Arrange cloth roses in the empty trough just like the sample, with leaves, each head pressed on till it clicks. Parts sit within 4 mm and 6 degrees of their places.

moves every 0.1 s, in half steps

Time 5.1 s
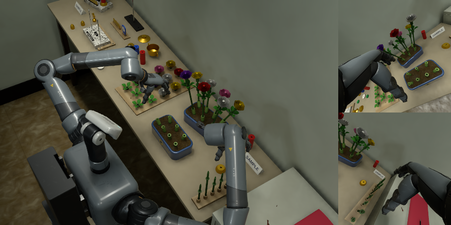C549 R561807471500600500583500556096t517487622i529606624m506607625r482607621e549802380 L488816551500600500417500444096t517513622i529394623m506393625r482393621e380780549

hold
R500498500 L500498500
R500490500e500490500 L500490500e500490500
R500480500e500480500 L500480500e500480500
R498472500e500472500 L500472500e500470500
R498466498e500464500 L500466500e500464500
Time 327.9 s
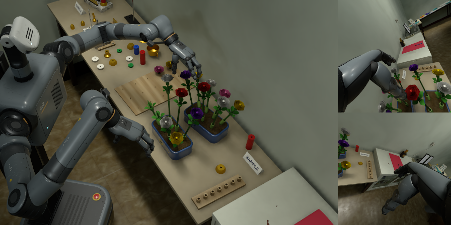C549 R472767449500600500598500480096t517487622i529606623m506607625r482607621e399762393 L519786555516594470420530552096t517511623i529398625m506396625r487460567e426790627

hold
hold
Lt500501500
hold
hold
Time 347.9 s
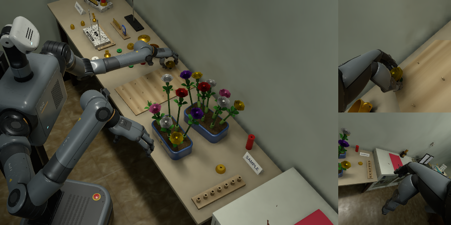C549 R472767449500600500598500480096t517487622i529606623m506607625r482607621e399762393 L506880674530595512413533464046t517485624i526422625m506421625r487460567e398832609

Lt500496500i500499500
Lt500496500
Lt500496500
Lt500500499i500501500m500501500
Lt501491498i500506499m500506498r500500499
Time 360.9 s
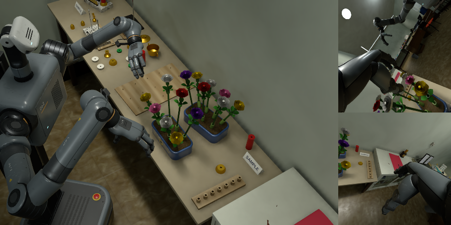C549 R472767449500600500598500480096t517487622i529606623m506607625r482607621e399762393 L470805576537576446511554583059t516491624i527416625m506416624r487459567e380821622

L500474500
hold
L500500500
hold
hold
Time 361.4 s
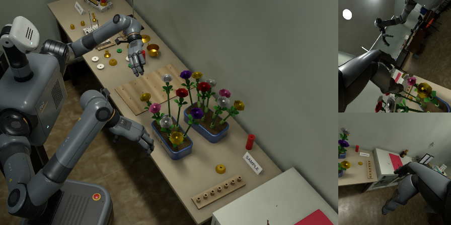C549 R472767449500600500598500480096t517487622i529606623m506607625r482607621e399761393 L470803576537575446511555583059t516491624i527416625m506416624r487459567e381820623

hold
hold
hold
hold
hold
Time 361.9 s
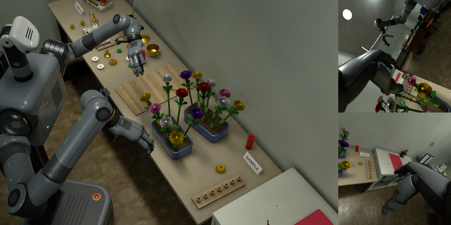C549 R472767449500600500598500480096t517487622i529606623m506607625r482607621e399761393 L470803576537575446511555583059t516491624i527416625m506416624r487459567e381820623

done
